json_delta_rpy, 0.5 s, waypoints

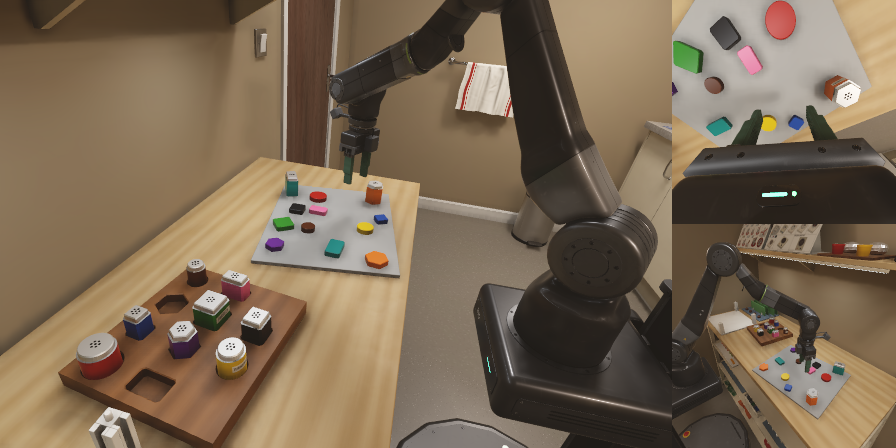R 483 -370 126, 0 1 -100, -44 -90 -1, 63. Camera 384 537 497, 13 -86 -50, -98 -20 8

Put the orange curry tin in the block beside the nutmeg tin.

{"arm": {"position": {"x": -46.7, "y": -97.7, "z": -14.8}, "rotation": {"roll": -0.5, "pitch": 0.4, "yaw": -3.4}}}
